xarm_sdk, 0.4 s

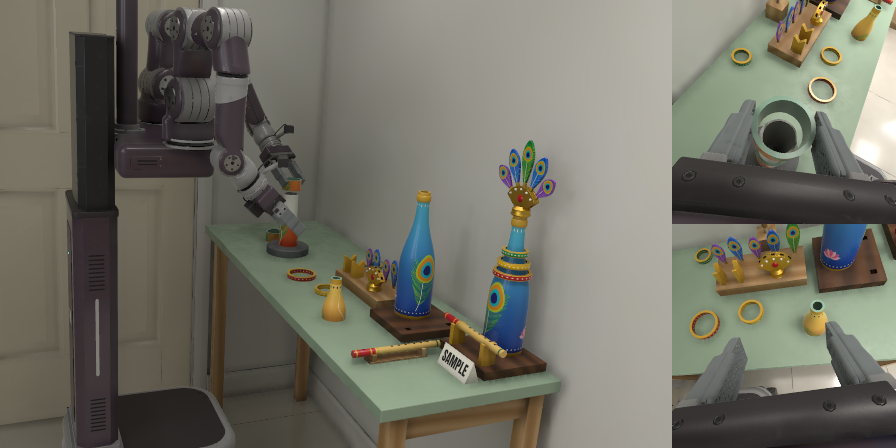R 259 -364 925, 72 6 -69, 8 -100 -1, 81. L 437 101 926, 28 -72 -63, -93 -36 1, 57. Base. Camera -324 -1879 1356, 41 88 -25, 91 -40 7
right.set_servo_cartesian([259.5, -364.0, 924.6, -179.6, -46.1, 4.3])
right.set_gripper_position(737)
left.set_servo_cartesian([436.9, 100.8, 925.6, 179.0, -50.9, -67.9])
left.set_gripper_position(516)
base.move(0.0, 0.0, 0.0)

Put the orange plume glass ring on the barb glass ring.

right.set_servo_cartesian([259.5, -364.1, 924.6, -179.5, -46.0, 4.3])
left.set_servo_cartesian([436.1, 100.0, 907.4, 178.9, -50.8, -67.8])
left.set_gripper_position(426)
